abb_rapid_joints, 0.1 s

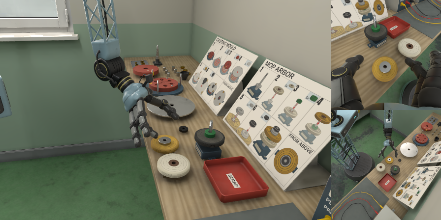R joints -26 57 -8 123 91 -48 90, 601 -52 939, 29 -76 -58, -94 -35 0, 116, tips 0 -74 176, 30 116 163, 0 65 178, -30 117 164. Torso joints 680. Base. Camera 137 -635 1372, 56 69 -45, 78 -62 2
MoveAbsJ [-26.2,56.9,-7.7,123.1,91.4,-48.3,89.8], vmax, fine, tool0;
g_MoveTo 115.7;
Set_thumb [0.0,-74.5,176.2];
Set_index [30.3,116.4,163.4];
Set_middle [0.0,64.6,178.1];
Set_ring [-30.3,116.7,163.6];
Set_torso [679.6];
Set_base [0.0,0.0,0.0];

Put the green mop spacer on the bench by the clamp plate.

MoveAbsJ [-25.9,50.4,-8.5,126.7,90.0,-48.2,86.4], vmax, fine, tool0;
g_MoveTo 99.5;
Set_thumb [0.0,-66.9,175.8];
Set_index [30.3,124.3,156.4];
Set_middle [0.0,54.7,178.1];
Set_ring [-30.3,124.4,156.8];
Set_base [0.1,0.0,0.0];
